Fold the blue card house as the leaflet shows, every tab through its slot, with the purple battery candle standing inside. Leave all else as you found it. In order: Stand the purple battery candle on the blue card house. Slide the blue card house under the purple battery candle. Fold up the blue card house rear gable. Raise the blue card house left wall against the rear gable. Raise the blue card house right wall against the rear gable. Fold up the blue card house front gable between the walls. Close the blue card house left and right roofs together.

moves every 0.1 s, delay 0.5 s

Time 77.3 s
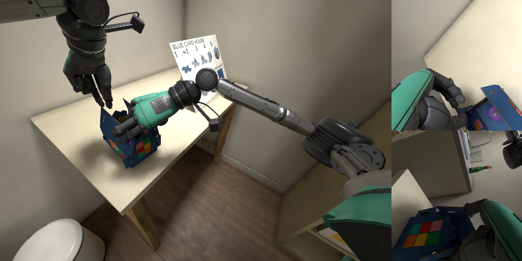C542 R464567326443578527438481424081t515501626i523597626m506598626r490540564l479539558e584551312 L441551335510598483573481434015t515469624i524438625m507439625r490459562l478460555e405513258

R500500499501500499500t500507499m500498499l500500498 L471501456503517502500t500518500i500482500m500482500r500501501
R500500499501500499500t501507499m500497499r500501497l500501498 L476502463502514502500t500519500i500482500m500482500r500501501
R500502500t500507499i500495500l500501498 L487501480501508501500t500518499i499483500m500482500l501500500
R500504500t501507499i500493500m500497500 L497500495t500514498i499488499m500485500r500500501
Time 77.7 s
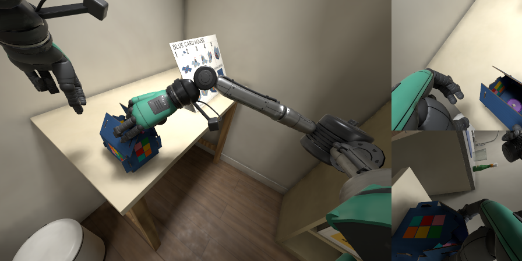C542 R464566326445578530438486423070t514507627i524591627m506592626r490540561l479539555e583550312 L433547320507599489553487416041t515481625i524425625m507425626r490459564l478461559e389515240

R500506501t501508499i500491499m500496500r499501499l500501499 L501500501i500493499
R499507500t501509499i500491499m500496500 Li500497499
R498508498t501511498i500491499m500495499r499501499l500501499
R497507496t501513498i501490499m500494499r500501499
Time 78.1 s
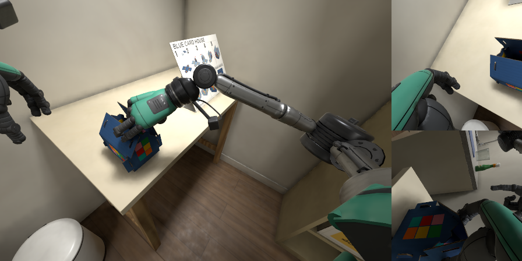C542 R464566326446578531438488423065t514510626i523590627m506589625r490541558l479540552e583550313 L423547305503600492535492407087t515504625i524402626m507402626r490460565l478461559e380520221

R497507495t500508499i501493500m500496500
R497507496t501499499i502498500m500501500r500501501l501499502
R497506496t502503499i501494500m500498500r500500503l501499503
R497506496t502505500i501495500
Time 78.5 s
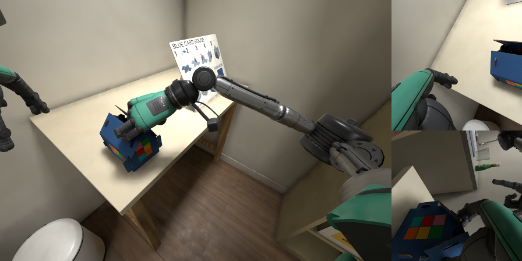C542 R464567325445578531438487423058t514512625i522585625m506585625r490542557l478541551e583550312 L423547305503600492535491407096t515512623i524396625m507393626r490459566l479461559e380520221

Rt504507500r500499503l500499502
R498505498
hold
hold
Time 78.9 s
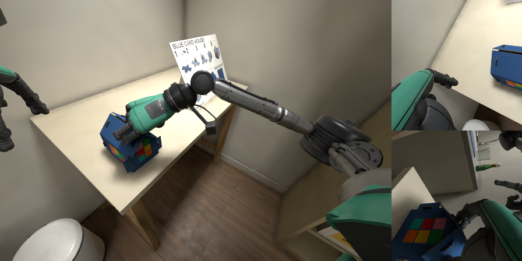C542 R463569324446578531437487423054t512513624i523581625m506582625r490542557l479541552e582551313 L423547305503600492535491407096t515512623i523398625m507393626r490459566l479461559e380520221

hold
Rt505509500i501498500r500500501l501500501
L499500500
L498500500
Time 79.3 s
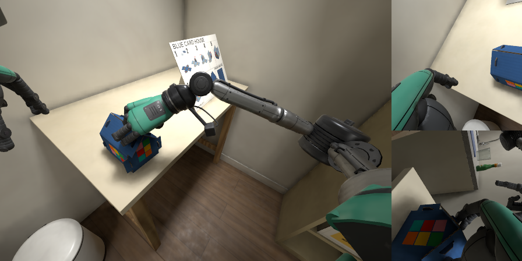C542 R463569323446578532437487423052t512512624i523579625m506579624r490541560l478540554e582551313 L423547305503600492535491407096t515512623i523398625m507393626r490459566l479461559e380520221

R499505499
hold
hold
hold
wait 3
